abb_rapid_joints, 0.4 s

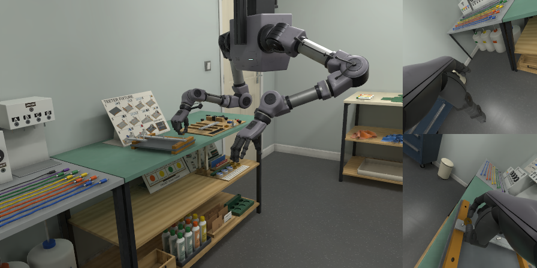R joints -20 3 127 23 -73 -27, 350 -218 79, 1 5 -100, 87 49 4, 6, tips 15 31 108, 22 60 110, 5 45 63, -12 43 56, -28 40 51. L joints -47 62 130 7 -43 56, 320 390 133, 0 0 -100, -100 0 0, 96, tips 15 12 123, 26 -105 124, 5 -106 125, -16 -106 122, -40 -102 103. Torso joints 638. Base. Camera 956 1407 541, -39 -88 -26, -91 42 -4
T_ROB_R: MoveAbsJ [-19.8,3.4,126.9,22.8,-72.9,-26.8], vmax, fine, tool0;
T_ROB_R: g_MoveTo 6.4;
T_ROB_R: Set_thumb [15.1,31.1,107.9];
T_ROB_R: Set_index [22.0,59.8,109.6];
T_ROB_R: Set_middle [5.0,45.1,62.5];
T_ROB_R: Set_ring [-11.8,43.0,55.5];
T_ROB_R: Set_little [-27.7,39.7,50.8];
T_ROB_L: MoveAbsJ [-47.4,61.6,130.4,7.2,-43.3,56.3], vmax, fine, tool0;
T_ROB_L: g_MoveTo 96.0;
T_ROB_L: Set_thumb [15.0,12.0,123.1];
T_ROB_L: Set_index [25.9,-105.4,124.4];
T_ROB_L: Set_middle [5.0,-106.2,125.3];
T_ROB_L: Set_ring [-16.1,-106.3,121.7];
T_ROB_L: Set_little [-39.7,-102.0,103.2];
Set_torso [638.2];
Set_base [0.0,0.0,0.0];

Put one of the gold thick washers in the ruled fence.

T_ROB_R: MoveAbsJ [-20.5,3.1,125.4,23.2,-70.6,-28.0], vmax, fine, tool0;
T_ROB_R: g_MoveTo 0.0;
T_ROB_R: Set_thumb [16.4,35.3,106.2];
T_ROB_R: Set_index [22.1,55.4,107.5];
T_ROB_R: Set_middle [5.0,44.7,62.7];
T_ROB_R: Set_ring [-11.6,42.2,56.1];
T_ROB_R: Set_little [-27.5,39.8,50.8];
